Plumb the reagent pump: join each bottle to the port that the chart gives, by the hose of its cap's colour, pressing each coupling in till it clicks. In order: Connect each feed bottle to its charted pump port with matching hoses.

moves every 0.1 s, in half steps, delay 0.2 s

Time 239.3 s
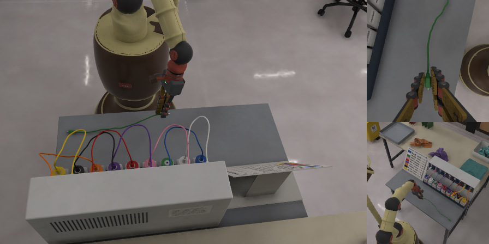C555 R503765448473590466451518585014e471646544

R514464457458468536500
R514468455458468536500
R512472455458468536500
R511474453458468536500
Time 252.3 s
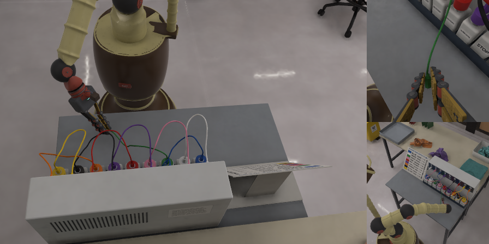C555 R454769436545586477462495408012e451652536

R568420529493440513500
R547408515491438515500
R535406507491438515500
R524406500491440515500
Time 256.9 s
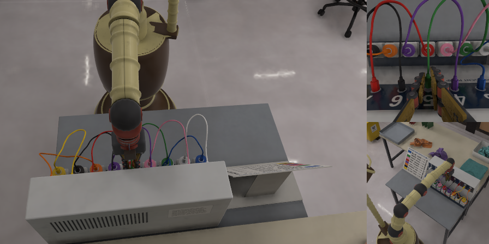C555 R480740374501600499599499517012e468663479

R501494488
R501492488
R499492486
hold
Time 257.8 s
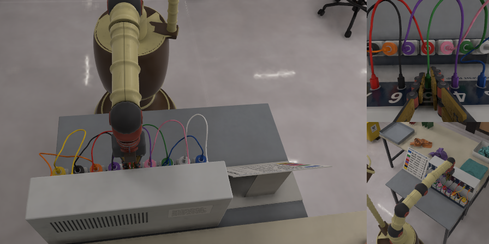C555 R480740372501600500599499517012e468665477

hold
R498496502
hold
hold
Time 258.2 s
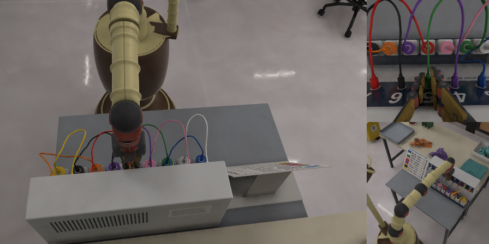C555 R480741372501600499599499517019e468664478

hold
R498490504500500500512
R497468506
R497440510498500500500
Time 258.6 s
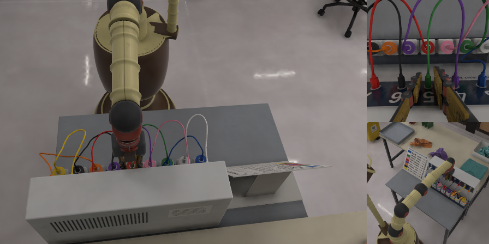C555 R480740372501600499599500517034e468664478

R496412526490502499500
R494402538482502496500
R492410543476500496500
R492434541472500495500
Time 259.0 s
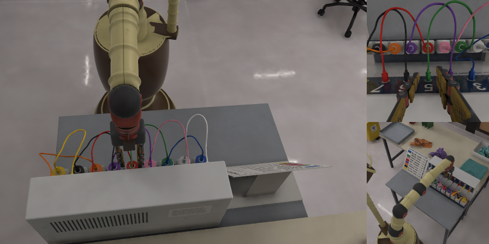C555 R480722378502599489599500516040e467653488

R492448537470502495500
R492448539468502495500
R491444549464500495500
R490444559462500494500
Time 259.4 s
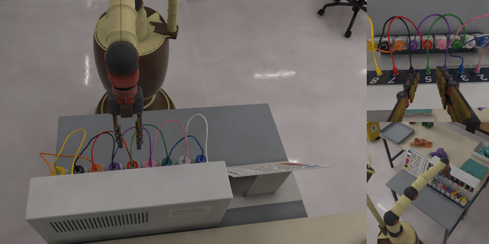C555 R479711386505594466599500515040e464641511

R488446561468502495500
R491456555476502496500
R495474534486500497500
R497490514
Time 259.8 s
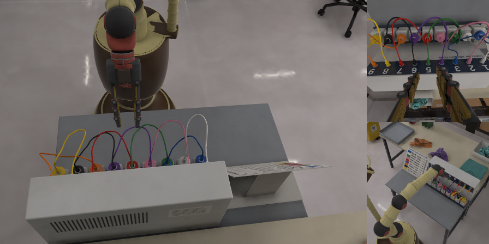C555 R477701398508583445599500514040e462636538

hold
hold
hold
hold
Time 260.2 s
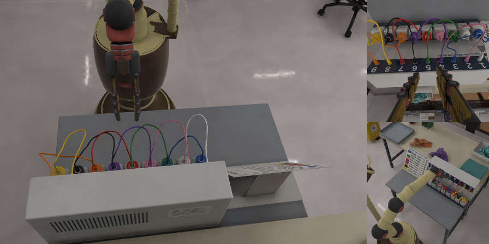C555 R477701398508583445599500514040e461636541

R497494506
R497492506
hold
hold
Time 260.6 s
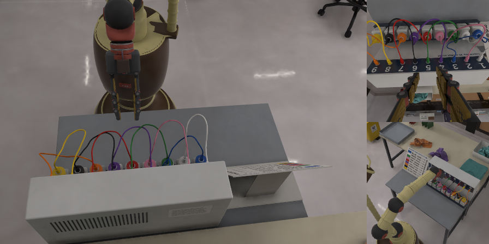C555 R477700399508583445599500514040e461636541

hold
hold
hold
hold
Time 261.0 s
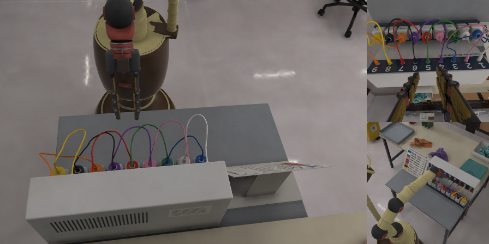C555 R477700399508583445599500514040e461636541

hold
hold
hold
hold
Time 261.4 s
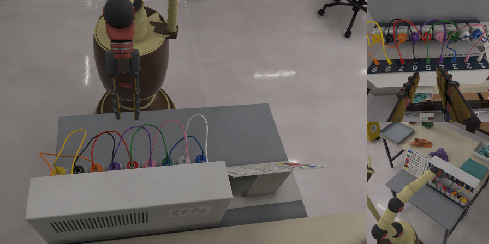C555 R477700399508583445599500514040e461636541

done
